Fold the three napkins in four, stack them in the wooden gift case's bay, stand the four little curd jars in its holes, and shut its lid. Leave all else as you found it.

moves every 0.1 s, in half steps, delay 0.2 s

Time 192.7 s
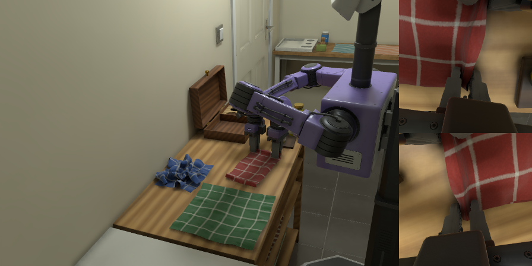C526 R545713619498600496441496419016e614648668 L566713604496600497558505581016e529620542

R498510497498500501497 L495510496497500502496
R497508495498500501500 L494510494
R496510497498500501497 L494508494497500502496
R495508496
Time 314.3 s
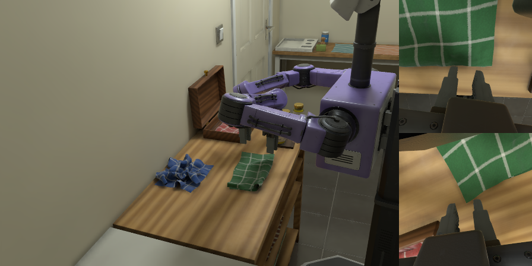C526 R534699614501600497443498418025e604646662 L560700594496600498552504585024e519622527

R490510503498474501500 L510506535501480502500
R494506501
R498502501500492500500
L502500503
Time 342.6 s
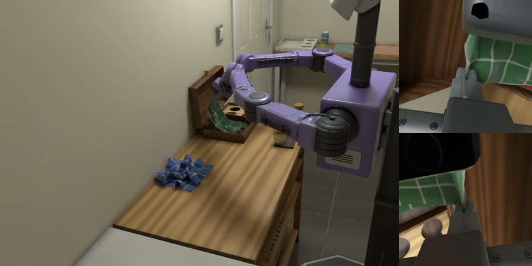C526 R510675685441579518427439530003e626633674 L501674662450578538573561470004e541636558

R527528487494500485500 L527532487492498486500
R529530486493500483500e505510502 L529530486493500483500
R529528486493500483500e503506501 L532530487493500483500
R532528487493500483500e505504502 L531528485493500483500
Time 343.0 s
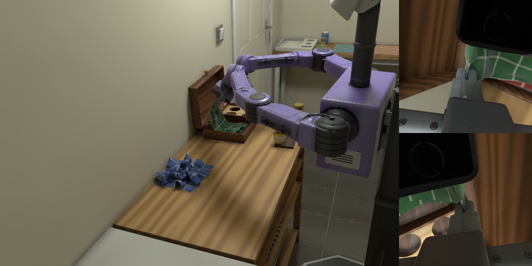C526 R514679683447584516422445532003e627633675 L504679660456583535578555469004e541637558

R532528487493500483500e505504502 L531528485493500483500
R533528486493500483500 L532528484493500483500
R532528484493500483500 L533528486493500483500
R531528485493500483500 L533528486493500483500e499518498
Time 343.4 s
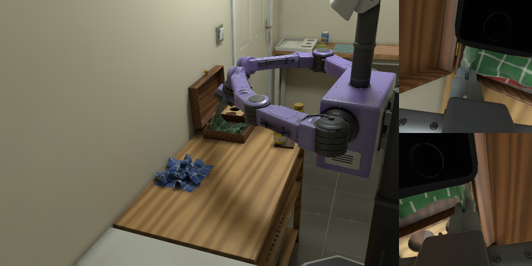C526 R518683682454588513419453533003e627633675 L508683658463587532582547467004e540639558

R531530485493500483500 L531528485493500483500
R531530485493500483500 L531530485493500483500
R531530485495500482500 L529530486493500483500
R531530485493500483500 L529530486493500483500
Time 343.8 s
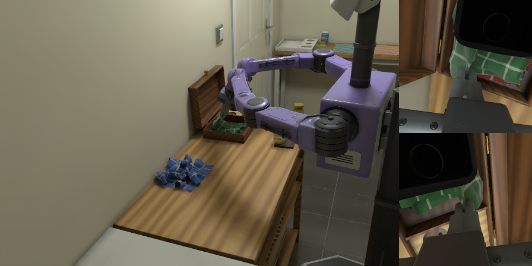C526 R523688679462592509415461535003e628634675 L514688656471591529586538465004e540641557

R529528486494500485500 L531530485494500485500
R529528486494500485500 L531530485494500485500
R528528489495500487500 L527528487495500487500
R525526488495500487500 L525524488496500489500
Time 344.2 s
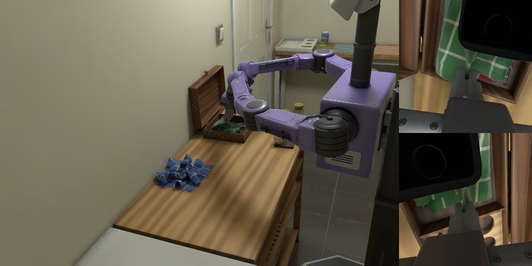C526 R528692677470595506412470536003e628634675 L518692654479594525589529464004e539643557

R522520490 L522520490497500490500
R516516491498500492500 L517516493496500493500
R510510494
L505504497
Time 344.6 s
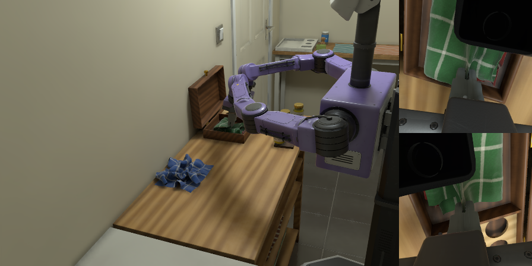C526 R532696675477597504410477537003e628635675 L522696652485596523590523463004e539645556

R502502499499500498500
L502500499
hold
hold
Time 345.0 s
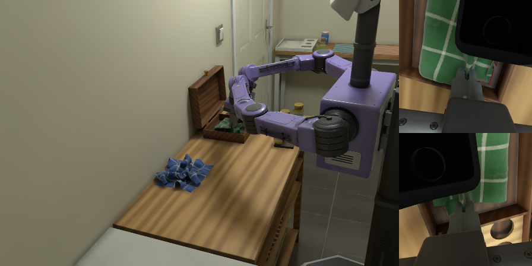C526 R533698675479598503409479537003e628635675 L524698652487597522591521463004e539646556

R506498499500500500540 L505498497500500500540
R511496496500500500540 L511496496500500500540e495508491
R517494493500500500540 L515494494500500500540
R517492493500500500519 L517494493502500499518
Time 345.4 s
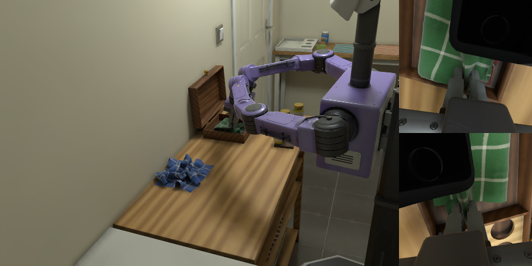C526 R533698675479598503409480537026e628635675 L524698652487597522591521463027e539646556

R513494495 L512496493
L507498496500500500500
hold
hold
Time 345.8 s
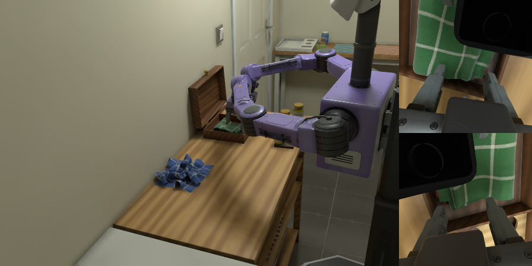C526 R536697674479598503409479537060e631634676 L526697651487597522591521463059e537647554

hold
R500488500499500498500 L501488497499500498500
R499474498498500497500e495496498 L500474496495500496500
R498458492496500493500 L496456489493500492500
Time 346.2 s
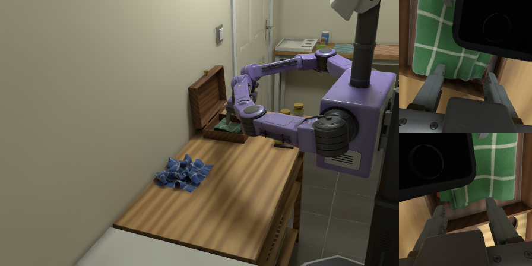C526 R536696674479598503409480537060e631634676 L527697650487597522591521463059e537646554

R494450481497500490497 L490446478491500491497
R487452464496500489500 L480450456489500492500
R479458445497502490497 L472460433490500494495e456492458
R474472432498502492500 L466472418491500496500e444502440
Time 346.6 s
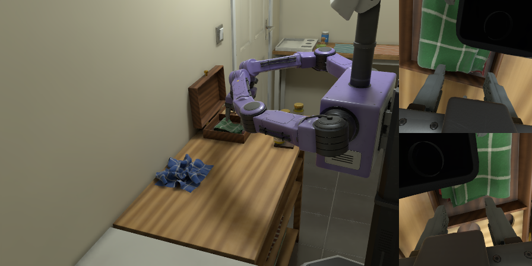C526 R536691672483598501409483537057e629632675 L526690649490598519591516463056e537644555

R472482429499502494497 L464482410493500495497e440508428
R471488427499502494500 L463490408494502497500e441506423
R472490424499502494497 L463492408494502497497e447506424
R472492424 L462494407492502498500e453506423
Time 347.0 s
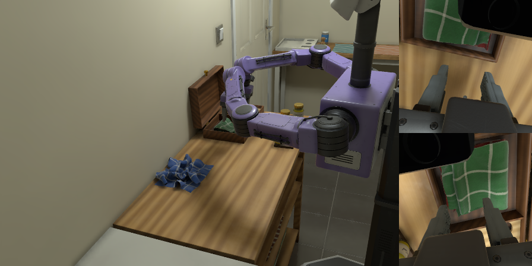C526 R531686661487599500408488538051e621628672 L520686635493599514592512462051e527643544

R471492422498502497497 L464494406492500498497
R471492422498502497500 L464494406492500498500
R471492422498502497500e450490468 L464494406494500497497
R471494422500502496500e448492465 L462494407493502495500
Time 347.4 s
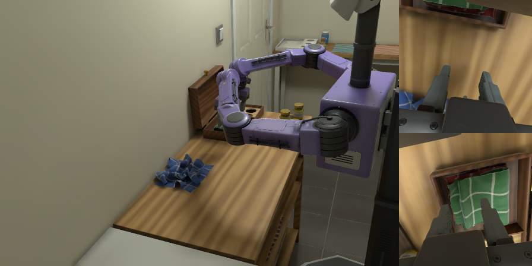C526 R526685649490599500409491540045e614626668 L514685620494599510591510461045e520643532

R469496423500500496495e450496464 L460496408
R468500422500500496500e448496460 L460498408494502497500e477502426
R466502423500502496500e448498456 L459502409494500497496e483504425
R466504423500502496500 L459504409494502497500e486504425
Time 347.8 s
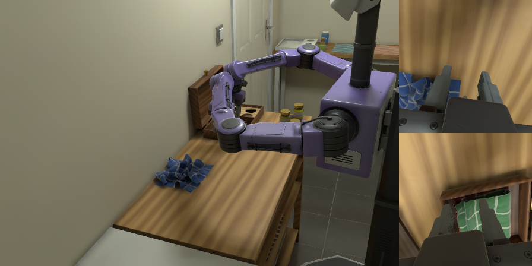C526 R522684639492600500409493540040e608625664 L509684608496600508591507460042e516643522

R466506425500502496497 L457508410494502497500e490508428
R464510426 L455512411e493508429
R463514425500502496500 L454514413495500498500e496510431
R461516426 L453514416496500497500e499508432
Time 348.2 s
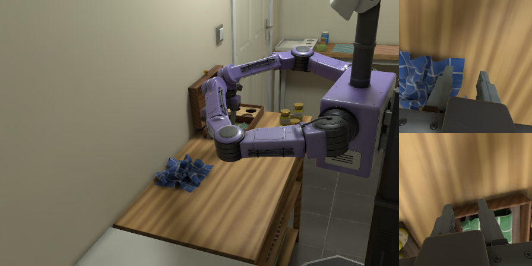C526 R516685625495600500409496541037e597625654 L501685592497600505591504459038e513644507

R461516426 L453516416496502497496e502508433
R462514427501502497500 L453516414496502497500e504508434
R463514429501502497496 L453516414496502497495e507510434
R462516427 L454516413
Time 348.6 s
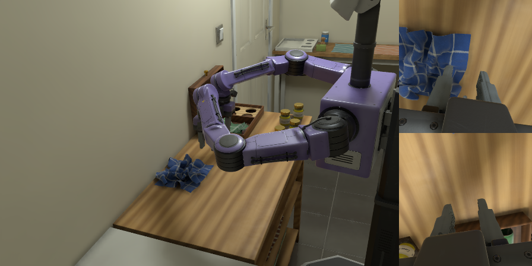C526 R510687615497600500409497542037e591626647 L494687580498600503591503458038e513645499

R461518426501502497500 L455518415495502498500
R458522425 L453520416
R458524425 L454526418e514512447
R460528428499500498500 L456530424
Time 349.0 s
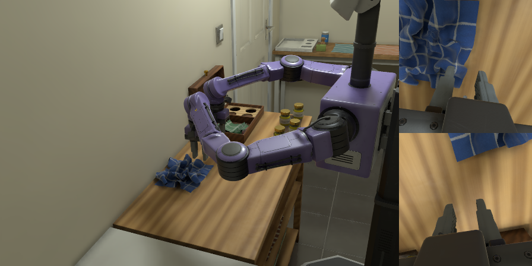C526 R504690604499600500410499543033e584628635 L487689567500600501590501457033e514647489

R461530434 L460532433
R467524445501500502500e483546404 L468528447e508506473
R477522458501500502500e491550422 L475522459e508506477
R489518476 L485514474e506506485
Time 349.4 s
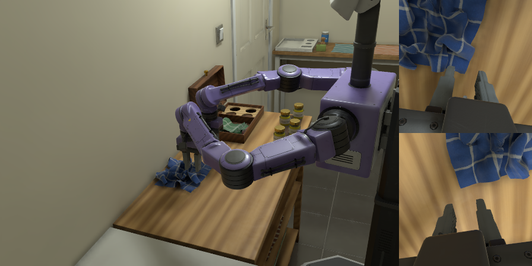C526 R497694592500600500410500543033e578635614 L479695554500600500590500457033e517648479

hold
hold
hold
hold
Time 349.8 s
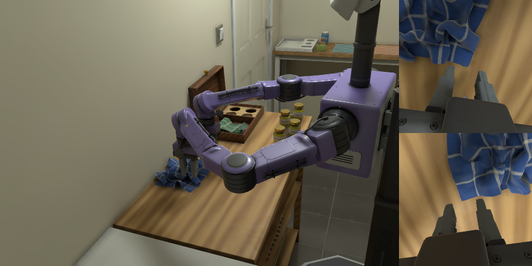C526 R495697589500600500410500543033e577639609 L477697551500600500590500457033e518649478

L500500500
L500502500
R500510500e501512497 L500510500e500512500
R500526500e501528497 L500526500e500528500
R500544500e501544497 L500544500e500542500
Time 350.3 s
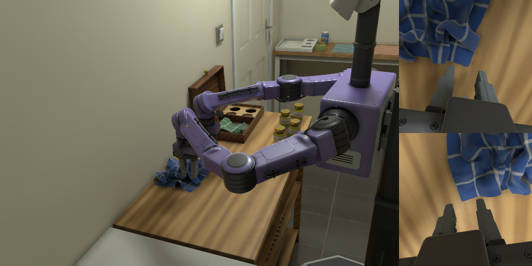C526 R495697589500600500410499543033e577639609 L477697551500600500590500457033e518649477

R500554500e499552498 L500554500e500550500
R498550501e500550500 L501550502e498550501
R500534500e500538500 L501534502e498536501
Le500524500
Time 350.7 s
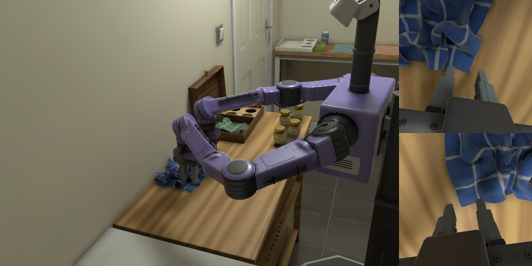C526 R495704589500600500410500543033e577647608 L477705551500600500590500457033e518657477

hold
L502502499
hold
hold
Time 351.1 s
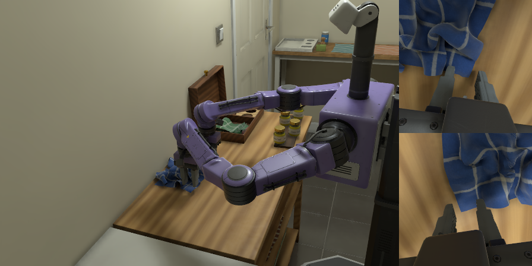C526 R495706589500600500410499543033e577649608 L477706551500600500590500457033e518659478

hold
R500506500 L500506500
R500512500500498500500 L500512500
R500520500500496500500 L500518500500502500500
R500524500501494502500 L501522502
R500524500499494503500 L501522502501502502500
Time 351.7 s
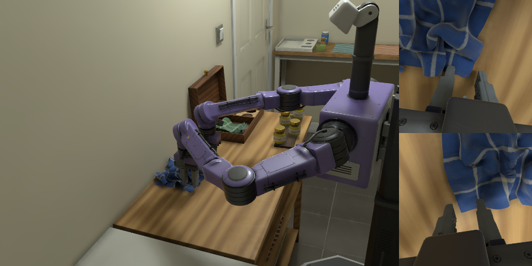C526 R495708588500600500410500543033e577650608 L477708551500600500590500457033e518660477

R500522500499494503500 L501522502
hold
R500508500500498500500
hold
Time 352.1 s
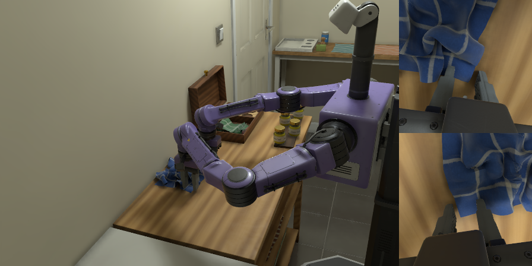C526 R495711588499600500408499540033e577651609 L477711551499600500590501456033e518661477

hold
hold
hold
L500502500
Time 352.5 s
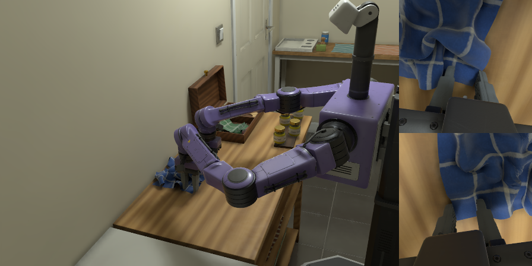C526 R495712588499600500408499539033e577652609 L477712551499600501590501456033e518661477

R500502500 L500504500
R500506500 L500506500
R500508500 L500508500
R500508500 L500508500
R500508500 L501510502
R501508502500500500491 L503508501500500500490
